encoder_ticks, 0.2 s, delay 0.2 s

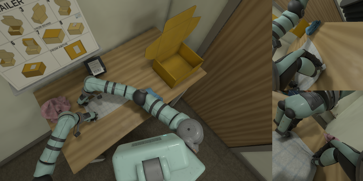R joints 86 12 -42 47 104 -83 -24, 621 80 15, 0 0 -100, 6 100 0, 0, tips 13 32 105, 17 42 105, 5 41 105. L joints 65 51 -46 102 114 -81 -13, 505 89 14, 0 0 -100, 0 100 0, 0, tips 13 -36 103, 18 -49 105, 3 -48 105. Torso joints 140. Base. Camera 196 24 897, 32 -28 -91, -60 -80 3
3022,2189,1565,2578,3228,1104,1774,0,13,32,105,17,42,105,5,41,105,2787,2623,1527,3204,3341,1126,1898,0,13,-36,103,18,-49,105,3,-48,105,140,0,0,2048

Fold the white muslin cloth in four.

3021,2216,1577,2625,3247,1082,1804,0,15,57,94,15,26,98,4,34,102,2829,2627,1516,3217,3357,1104,1946,0,15,-52,96,17,-35,100,4,-41,102,140,0,0,2048
